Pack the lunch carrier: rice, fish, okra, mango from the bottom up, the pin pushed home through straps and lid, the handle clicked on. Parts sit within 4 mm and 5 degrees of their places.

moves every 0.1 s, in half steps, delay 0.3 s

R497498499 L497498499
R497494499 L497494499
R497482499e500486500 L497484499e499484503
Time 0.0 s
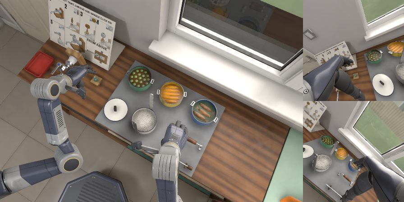C570 R519711285500600499538501592096t515488623i521606624m504606625r487607622l472604602e523724222 L437718345516599500473504404096t515512623i521394624m504394625r487393622l472396602e422725270

R496468499e500470500 L496470499e498470501
R495456497e500458500 L495458497e500458500
R497448497e501452504 L497448497e501452504
R497450499e499456504 L497450499e499456504
R497456499e499458503 L496456499e499458503
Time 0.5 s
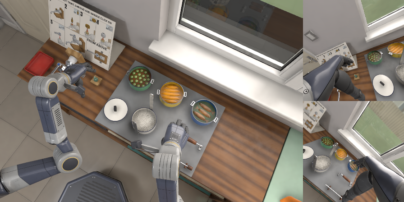C570 R519706285500600499538501592096t515488623i521606624m504606625r487607622l472604602e523720222 L437713346516599500473504404096t515512623i521394624m504394625r487393622l472396602e422722270

R497456499e500458500 L497458499e500456500
R497458499e500460500 L497458499e500458500
R496458499e500460500 L497458499e499460503
R496460499e500462500 L496460499e499460503
R497460499e500462500 L496460499e500462500
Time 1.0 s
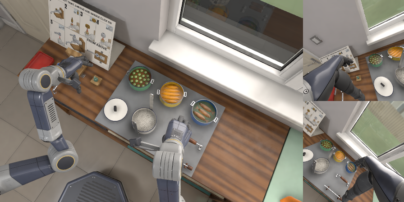C570 R520693285500600499538501592096t515488623i521606624m504606625r487607622l472604602e523708222 L437700345516599500473504404096t515512623i521394624m504394625r487393622l472396602e422709270

R497460499e498464501 L497462499e500462500
R497466497e497468499 L497468499e499466498
R495482497e497482497 L497482497e497480497
hold
R497498499
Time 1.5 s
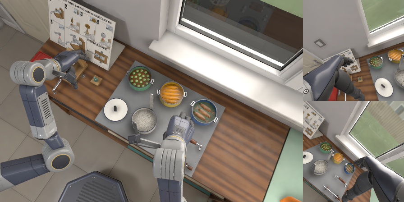C570 R520682285500600499538501592096t515488623i521606624m504606625r487607622l472604602e523697222 L437690346516599500473504404096t515512623i521394624m504394625r487393622l472396602e422698270

hold
hold
hold
B501498503
B504492513
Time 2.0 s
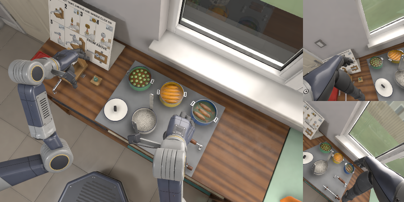C570 R520681285500600499538501592096t515488623i521606624m504606625r487607622l472604602e523695221 L437689345516599500473504404096t515512623i521394624m504394625r487393622l472396602e422696269

B508483527
B512474540
B516467551
B520462561
B522458568
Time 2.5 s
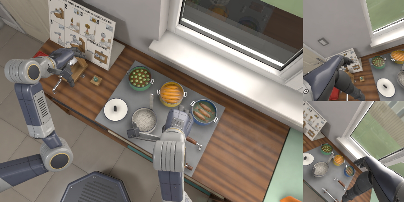C570 R519681292500600500533500594096t515488623i521606624m504606625r487607622l472604602e526695227 L433688347516599501478504403096t515512623i521394624m504394625r487393622l472396602e423696271

B523455571
B523455572
L495498497 B523457570
L495498497 B521460565
B519464558
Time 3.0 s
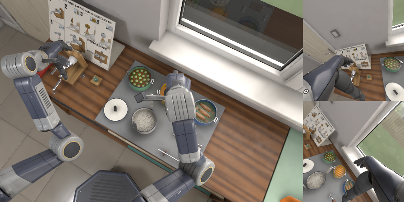C570 R519681323500600499508501600096t515488623i521606624m504606625r487607622l472604602e540695259 L422688356515599505503504400096t515512623i521394624m504394625r487393622l472396602e429696278

B515470548
B511477536
B507485523
B503494510
hold
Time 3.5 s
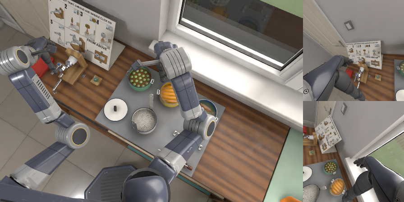C570 R510682351500600499485501599096t515488623i521606624m504606625r487607622l472604602e545694298 L408689361514599508526504403096t515512623i521394624m504394625r487393622l472396602e434696287

hold
R509520489504506499500t500508501i500492501m500492500r500492500l500494503e516518478 B500499500
R529548485506512498500t500512501i500488501m500488500r500488500l500491505e525544459
R543570476508518500500t500512501i500487501m500488500r500488500e522570443
R547580471512522498500t500512500i500489500m500488500r500488500l501494503
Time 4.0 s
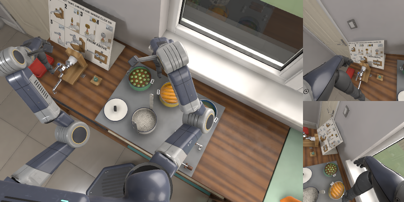C570 R508681352501600500484500599096t515488623i521605624m504606625r487606622l472604602e545694300 L406688360514599508528504404096t515512623i521394624m504394625r487393622l472396602e434696288

R546584465513522496500t500512500i500489500m500488500r500488500l501491503
R545586463513522496500t500512500i500490500m500488500r500488500l500490502
R546586465511524496500t500512500i500489500m500488500r500488500l500487501
R546586467511524496500t500510500i500488500m500488500r500488500
R548588466511524496500t500509500i500488500m500488500r500488500e440586389
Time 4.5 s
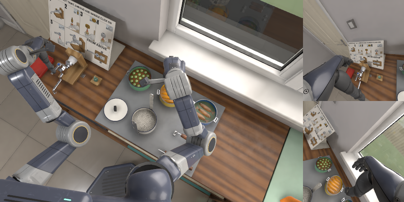C570 R521703345504599510502490599062t515508624i521585626m504586625r488586622l473589609e550714283 L407688360514599508527504404096t515512623i521394624m504394625r487393622l472396602e434696288

R548586466513524496500t500509500i500494500m500493500r500495500l500493499e415580388
R546584467513522496500t500508500i500494500m500495500r500495500l500490500
R544582467511522496500t500503500m500496500r500496500l500496500
R542580468511522496500m500499500l500496500
R541580470511522496500t500501500m500499500r500499500l500499500
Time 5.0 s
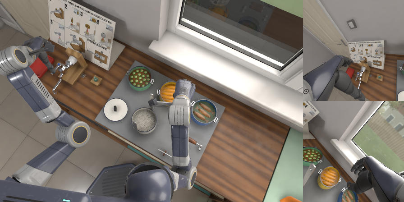C570 R536729336510597521526477594029t515525625i521569626m504569625r488570622l473572609e527743248 L407688360514599508528504404096t515512623i521394624m504394625r487393622l472396602e434696288

R543584470511522496500t500502500m500499500l500497500e337494480
R547588469511524496500e373480481
R548592464511524496500e405476484
R548590464511524496500
R541578470511520496500
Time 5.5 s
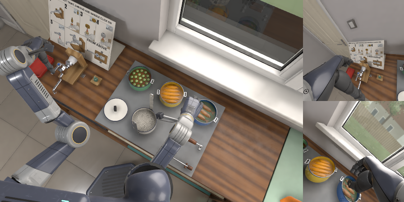C570 R549752329519594529544466583024t515527625i521566626m504566625r488567622l473568609e484746238 L407688360514599508528504404096t515512623i521394624m504394625r487393622l472396602e434696288

R532560475510516497500
R520536483506512498500
R508514493
hold
hold
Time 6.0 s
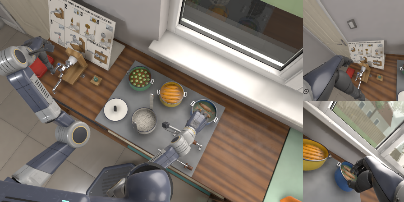C570 R559771322526591533556458571023t515528625i521566626m504566625r488567622l473568609e473742236 L407688360514599508528504404096t515512623i521394624m504394625r487393622l472396602e434696288

hold
hold
R497496497
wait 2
R500512500
R501526504500498500500
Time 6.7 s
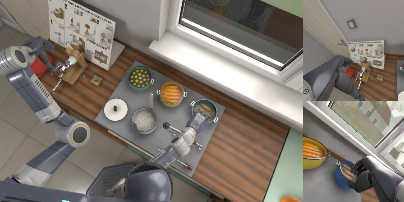C570 R559771322526591533557458571023t515528625i521566626m504566625r488567622l473568609e473742236 L407688360514599508528504404096t515512623i521394624m504394625r487393622l472396602e434696288

R503530501
R502526499
R499522498
R497518499
hold
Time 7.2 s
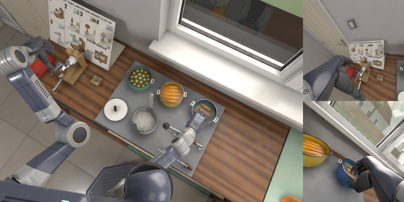C570 R560775322526591533556458571023t515528625i521566626m504566625r488567622l473568609e474742236 L407688360514599508528504404096t515512623i521394624m504394625r487393622l472396602e434696288

hold
hold
Rt500505500i500494500m500495500r500495500l500495500
hold
Rt500505500i500493500m500495500r500494500l500494500
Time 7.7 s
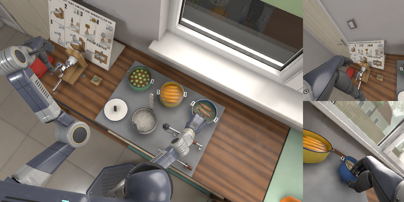C570 R560779323526591533556458571023t515528625i521566626m504566625r488567622l473568609e474742236 L407688360514599508528504404096t515512623i521394624m504394625r487393622l472396602e434696288

Rt500505500i500493500m500495500r500494500l500494500
Rt500505500i500493500m500495500r500494500l500494500
Rt500505500i500498499m500494500r500494500l500494500
R499500496t500505500m500494500r500494500l500494500
Rt500505500m500495500r500500499
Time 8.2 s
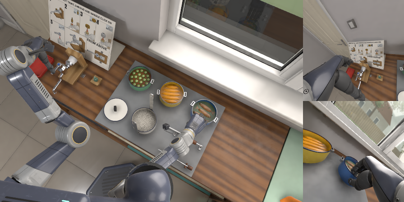C570 R560779323526591533556458571009t515534625i521558626m504558626r487559622l472560610e474742236 L407688360514599508528504404096t515512623i521394624m504394625r487393622l472396602e434696288

R499496496t500508497i500492498m500499499r500496498l500495500
R499492496t502522490i499484495m500495496r501494497l500497500
R499482498t504534481i498477490m501491494
R499470498t505538478i498477489m501491495r501494497
R499462498i498476489m501491495r501494497l500499500e492498509
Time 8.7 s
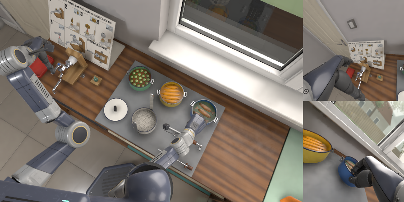C570 R560779323526591533556458571001t515539625i521556626m504553626r487556622l472552610e474742236 L407688360514599508528504404096t515512623i521394624m504394625r487393622l472396602e434696288

R499458496501500497500t504536479
R497466497t504535480i499475488m500490495
R497482499
R499494498
hold
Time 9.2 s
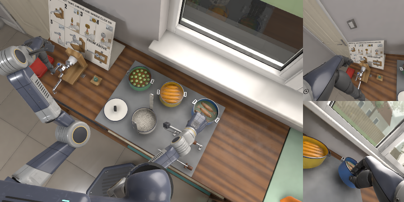C570 R560771322526591533556458571000t516541623i520555626m505552625r488554621l472550610e473742237 L407688360514599508528504404096t515512623i521394624m504394625r487393622l472396602e434696288

hold
R490478495501492497500
R479460492501482497500
R472444490502472499500
R467436489502468499500
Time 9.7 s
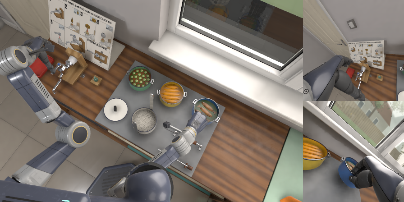C570 R560770322526591533556458572000t516541623i520555626m504552625r488554621l472549609e474742237 L407688360514599508528504404096t515512623i521394624m504394625r487393622l472396602e434696288

R465428490504466499500
R463430489504464499500t502535480i499475488m501491495l501500500
R463430489501464497500
R464430490502464499500
R465428490502464499500
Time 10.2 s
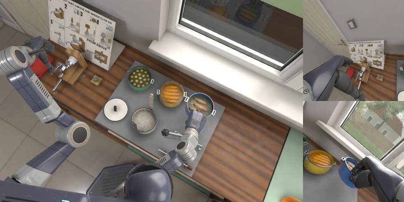C570 R550752320515590541530457585000t516541623i520555626m504552625r488554621l472549609e477743235 L407688360514599508528504404096t515512623i521394624m504394625r487393622l472396602e434696288

R465430490502464499500
R465430490503464501500
R465430490503464501500
R465430490502464499500
R465430490502464499500
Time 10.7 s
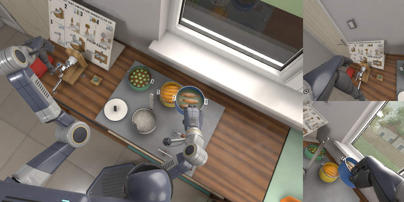C570 R541736319502590544503456590000t516541624i521555626m505552625r488554621l473549609e488746239 L407688360514599508528504404096t515512623i521394624m504394625r487393622l472396602e434696288

R463434489503466501500e589494525
R463440489503466501500e586488519
R465448490503464501500e574484521
R465458490503464501500
R464470490502464499500
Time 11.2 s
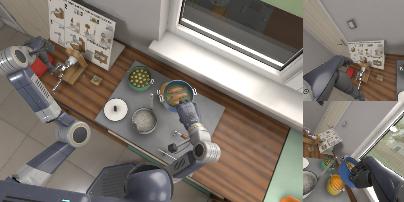C570 R531718317488589543473455585000t516541624i521555626m505552625r488554621l473549609e510747246 L407688360514599508528504404096t515512623i521394624m504394625r487393622l472396602e434696288

R464478490502466499500
R464486490503466501500e527490506
R464492490503464501500e527490498
R465494490503464501500t501535481m500492496e526490496
R466496492503466501500e524490497
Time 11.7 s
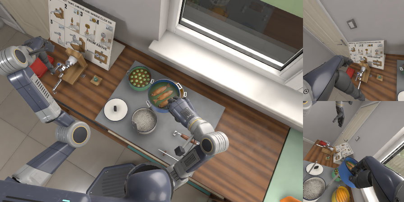C570 R521710314475589537446455571000t516541624i521555626m505552625r488554621l473549609e526743251 L407688360514599508528504404096t515512623i521394624m504394625r487393622l472396602e434696288

R464500492503466501500e520492496
R464506492503466501500e518492497
R469512493502472499500e506498498
R475514493502478499500e496504501
R486508494503488501500e494504500
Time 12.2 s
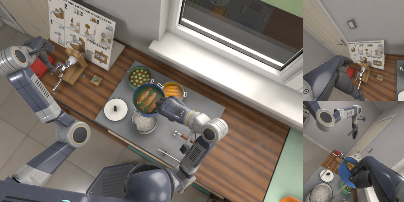C570 R511710312463589527426454549000t516541624i521555626m505552625r488554621l473549609e533740251 L407688360514599508528504404096t515512623i521394624m504394625r487393622l472396602e434696288

hold
R499498496501500502500
hold
R499500496
R499518496499504503500
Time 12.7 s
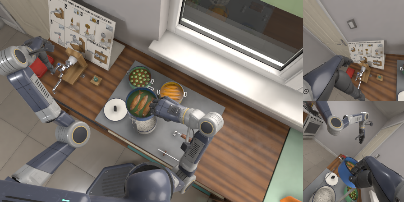C570 R507713312460589523420454538000t516541624i521555626m505552625r488555621l473549609e533740250 L407688360514599508528504404096t515512623i521394624m504394625r487393622l472396602e434696288

R499538496496506501500
R499548496
R499544496
R499526496
hold
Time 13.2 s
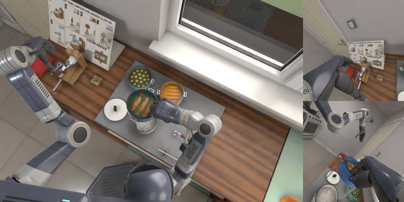C570 R507719311460589521421455541000t516541624i521555626m505552625r488554621l473549609e528742249 L407688360514599508528504404096t515512623i521394624m504394625r487393622l472396602e434696288

hold
hold
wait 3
R499496496501502502500t500535481
hold
hold
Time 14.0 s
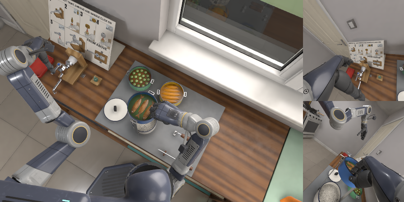C570 R507724311460589521421455542000t516541624i521555626m505552625r488554621l473549609e522744247 L407688360514599508528504404096t515512623i521394624m504394625r487393622l472396602e434696288

hold
R497498499500498500500
R497500499
R499506498
R499510496
R497512497
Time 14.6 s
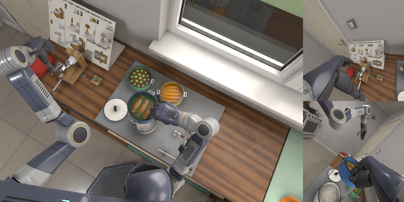C570 R507724311460589521421455542000t516541624i521555626m505552625r488555621l473549609e522744247 L407688360514599508528504404096t515512623i521394624m504394625r487393622l472396602e434696288

R497510497500500500500
R499504496
hold
R499498498
hold
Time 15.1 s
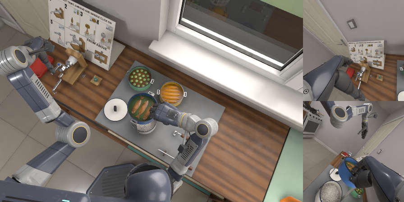C570 R507728311460590520421456542000t516541624i521555626m505552625r488554621l473549609e520745246 L407688360514599508528504404096t515512623i521394624m504394625r487393622l472396602e434696288

R497500497
R497518497
R499540498
R499556498
R499562496
R499566496
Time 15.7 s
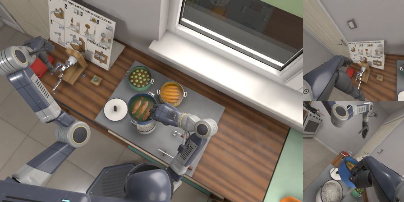C570 R507730311461590520421456542000t516541624i521555626m505552625r488554621l473549609e518745245 L407688360514599508528504404096t515512623i521394624m504394625r487393622l472396602e434696288

R499568498
R499568498
R501566497
R499564496
R499560496
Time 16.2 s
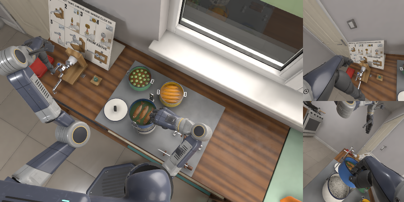C570 R507750312460589520421455542000t516541624i521555626m505552625r488554621l473549609e503747242 L407688360514599508528504404096t515512623i521394624m504394625r487393622l472396602e434696288

R499544498
R499526498
R499510496
R499502496
hold
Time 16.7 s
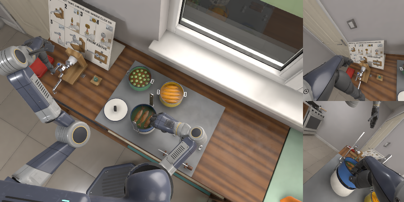C570 R507766312460589520421455542000t516540624i521555626m505552625r488555621l473549609e498747241 L407688360514599508528504404096t515512623i521394624m504394625r487393622l472396602e434696288

hold
R499498498
hold
hold
hold
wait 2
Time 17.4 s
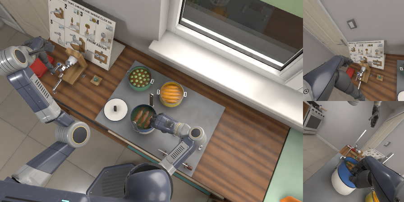C570 R507767312460590520421455542000t516541624i521555626m505552625r488555621l473549609e498747241 L407688360514599508528504404096t515512623i521394624m504394625r487393622l472396602e434696288

Rt499534481i498475487m500493496r501495498
hold
R499498498500500500500t499525488i499482492m500495498r500496499 L499498498t500495501i500504501m500505500r500505500l500503502
Rt500508497i500495498m500498499r500499500 L506496506t500489501i500512501m500512500r500512500l500509505
Rt500499500i499501500m500501500r500501500l500501500 L510494512t500488501i500513501m500512500r500512500
Rt498499500i497502500m500503500r500502499l500503500 L506496506t500487500i500511500m500512500r500512500l501509504
Rt498497500i499503500m500504500r500503499l500504500 Lt500488500i500511500m500512500r500512500l501510503
Rt498496500i499505500m500505500r500504500l500505500 Lt500488500i500511500m500512500r500512500l500510502
Rt498490500i500510499m500509500r500509500l500515500 Lt500487500i500511500m500512500r500512500l500512501
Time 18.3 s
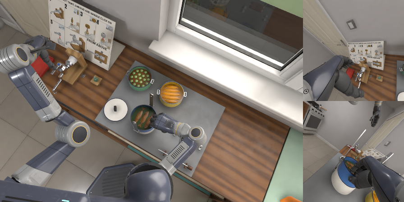C570 R507767312461590520421456542001t518539624i522556626m505553625r488556622l473550609e498747241 L409688362514599508527504404079t515500624i521407626m504406625r488405622l472404607e434695288

Rt499492500i499507499m500508500r500506500l500517500 Lt500489500i500511500m500512500r500512500l500512500
Rt499495500i499503499l500509500 Lt500491500i500512500m500512500r500512500l500511500
Rl500503500 L499498496t500491500i500511500m500511500r500511500l500511500
R499494496i500499500 Lt500492500i500506500m500505500r500505500l500504500
R502472493500504500500 Lt500497500i500504500m500504500r500503500l500504500
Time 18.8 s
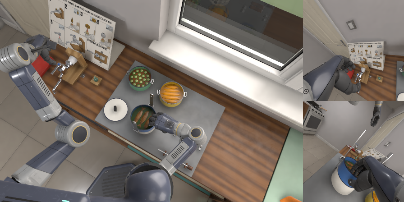C570 R507767312460590520421455542019t515530624i522565625m505562625r488565622l473564609e498747241 L409688362514599508528504404045t515483624i521423626m504423625r488423622l472421609e434695288

R506448486500514500500t500496500i500504500m499505500r500504500l500504500 Lm500501500
R518438471500530500500 Lt500496499i500504499m500503499
R529440458500546500500 Lt500498500i500500499m500501500
R531446453500552500500e437490492 Li500499500
R530450455500554500500r500501500l500501500e444488488 Lm500499500
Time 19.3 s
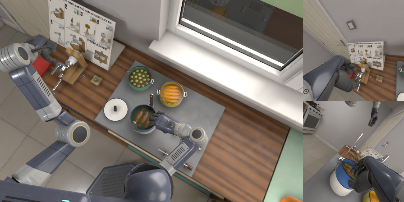C570 R508761310461590522423455546023t515528624i521566625m504565625r488566622l473568609e497747241 L409688362514599508528504404025t515474625i521434626m504434625r488433622l472431609e434695288

R532454454500554500500e448488489
R536454453500552500500e454488493
R540448448500552500500e467490496
R542446445500548500500e484494497
R532458456500530500500e504502501
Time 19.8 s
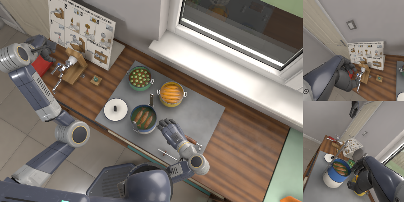C570 R518745298478589539457455579029t515525624i521569625m504569625r488569622l473571609e478744239 L409688362514599508528504404023t515473625i521434625m504434625r488433622l472432609e434695288

R523470472500514500500e521508506
R520476477500508500500e529510512
R518478478500508500500e531510511
R518476476500508500500e531510499
R516478476500506500500e531508486
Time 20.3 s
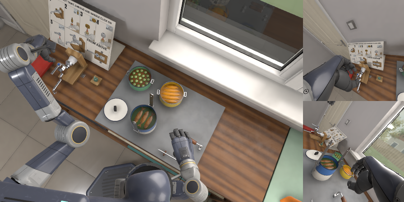C570 R527734288491589544483455588029t515525624i521569625m504569625r488570622l473571609e478744240 L409688362514599508528504404023t515473625i521434625m504434625r488433622l472432609e434695288

R514480479500504500500e527504479
R514482483e527504479
R512486484500502500500e525502480
R512486484500502500500e523502480
R512484484e523500478
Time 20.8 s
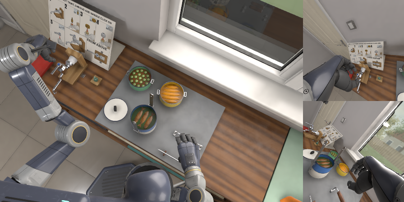C570 R532728282494589545489455589029t515525624i521569625m504569625r488570622l473571609e488746237 L409688362514599508528504404023t515473625i521434625m504434625r488433622l472432609e434695288

R512484484500502500500e524500476
R514484483e524500469
R512484484502502499500e517494459
R513480481502504499500
R521472473499508498500e516472409
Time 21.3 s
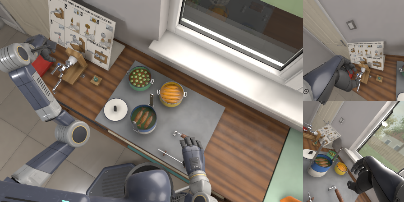C570 R535725278494589545490455589029t515525624i521569625m504569625r488570622l473571609e493746232 L409688362514599508528504404023t515473625i521434625m504434625r488433622l472432609e434695288

R525468467499508498500e517462398
R516478476502506499500e508474439
Re501492483
L498500501
R498500501
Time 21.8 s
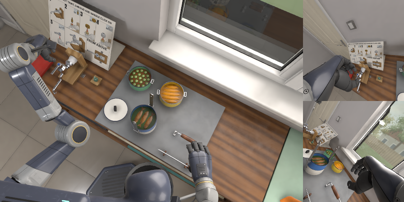C570 R541718272497589545494455589029t515525624i521569625m504569625r488570622l473571609e498740212 L409688362514599508528504404023t515473625i521434625m504434625r488433622l472432609e434695288

hold
hold
R500500494 L498496492
L498496492
hold
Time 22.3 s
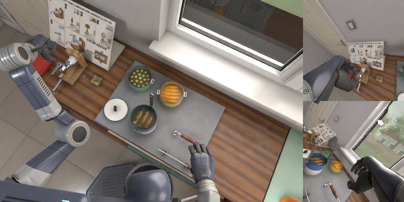C570 R541717272498589546495454589029t515525624i521569625m504569625r488570622l473571609e498739210 L409688363514599508528504404023t515473625i521434625m504434625r488433622l472432609e434695288

hold
hold
L499498498
L506496506505506503500
L517496520511514509500e490512501
L528496531515522514500e481526500
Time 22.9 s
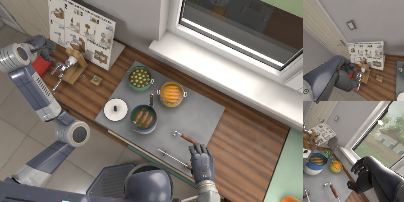C570 R542718272498589546495454589029t515525624i521569625m504569625r488570622l473571609e498739210 L409687362514599508528504404023t515473625i521434625m504434625r488433622l472432609e434695288

L544498541520530517500e475534499
L562506546524538518500e472538498
L579516545524544518500e469544495
L597528541524550516500e464548492
L608544531523552514500e461550489
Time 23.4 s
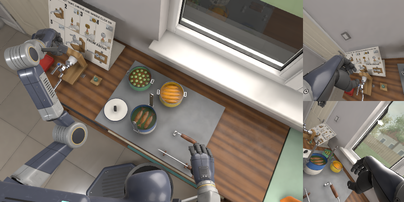C570 R542718272498589546495454589029t515525624i521569625m504569625r488570622l473571609e498739210 L419687372504598522502521402023t515473625i521434625m504434625r488433622l472432609e429701288

R499498496 L615562519519554509500e460552485
L617578505513552502500e459550483
L612590490510548497500e458548480
L602596479506544494500e459546477
L589596468501538489500e464540478
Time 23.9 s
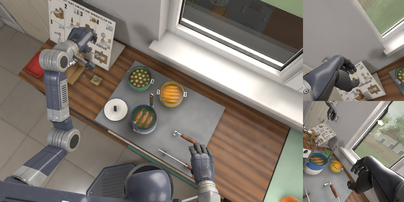C570 R542717271498589546495454589029t515525624i521569625m504569625r488570622l473571609e498739210 L446699380506593536458535416023t515472625i521434625m504434625r488433622l472432609e421712286

L573590465498530488500e468534478
L558578465496522489500e473528479
L542564468496516489500e478522484
L528546475497512490500e486516488
L514526483498506494500e491510492
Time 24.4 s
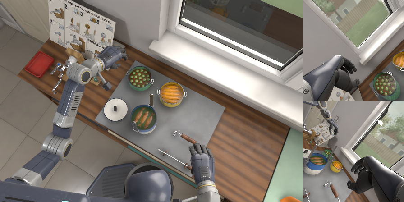C570 R542717271498589546495454589029t515525624i521569625m504569625r488570622l473571609e498739210 L472725374524591533434540436023t515472625i521434625m504434625r488433622l472432609e411723281

L506510492499502496500
hold
hold
hold
hold
